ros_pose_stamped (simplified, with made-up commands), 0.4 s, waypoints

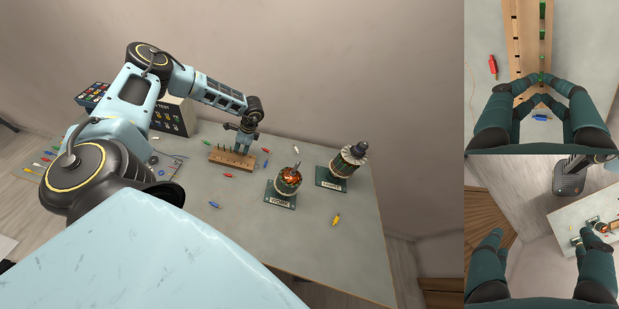R 273 -388 589, 0 0 -100, 0 100 0, 112, tips 19 -66 131, 19 66 131, -19 66 131, -19 -66 131. L 464 318 66, -5 11 -99, 91 42 0, 2, tips 18 7 131, 19 -11 131, -19 -6 130, -19 6 130. Base. Head 42 54. Camera 107 49 645, 43 39 -81, 67 -74 0
right_pose: {position: {x: 0.2728, y: -0.3876, z: 0.5894}, orientation: {x: 0.001, y: -1.000, z: -0.001, w: 0.001}}
right_gripper: {position: 0.1117}
right_thumb: {thumb_x: 0.0186, thumb_y: -0.0658, thumb_z: 0.1312}
right_index: {index_x: 0.0186, index_y: 0.0657, index_z: 0.1312}
right_middle: {middle_x: -0.0186, middle_y: 0.0657, middle_z: 0.1312}
right_ring: {ring_x: -0.0186, ring_y: -0.0657, ring_z: 0.1312}
left_pose: {position: {x: 0.4636, y: 0.3181, z: 0.0656}, orientation: {x: -0.537, y: -0.842, z: -0.032, w: 0.050}}
left_gripper: {position: 0.0021}
left_thumb: {thumb_x: 0.0185, thumb_y: 0.0075, thumb_z: 0.1307}
left_index: {index_x: 0.0186, index_y: -0.0108, index_z: 0.1313}
left_middle: {middle_x: -0.0186, middle_y: -0.0059, middle_z: 0.1301}
left_ring: {ring_x: -0.0186, ring_y: 0.0058, ring_z: 0.1302}
base: {forward: 0.0000, left: 0.0000, turn_left: 0.000}
head: {pan: 0.735, tilt: 0.943}

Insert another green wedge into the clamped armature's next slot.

right_pose: {position: {x: 0.2728, y: -0.3877, z: 0.5894}, orientation: {x: 0.001, y: -1.000, z: -0.001, w: 0.001}}
left_pose: {position: {x: 0.4670, y: 0.3062, z: 0.1059}, orientation: {x: -0.537, y: -0.842, z: -0.031, w: 0.050}}
left_gripper: {position: 0.0000}
left_thumb: {thumb_x: 0.0185, thumb_y: 0.0004, thumb_z: 0.1275}
left_index: {index_x: 0.0186, index_y: 0.0023, index_z: 0.1262}
left_middle: {middle_x: -0.0186, middle_y: 0.0029, middle_z: 0.1260}
left_ring: {ring_x: -0.0186, ring_y: -0.0030, ring_z: 0.1260}
base: {forward: -0.0001, left: -0.0001, turn_left: 0.000}
head: {pan: 0.733, tilt: 0.942}
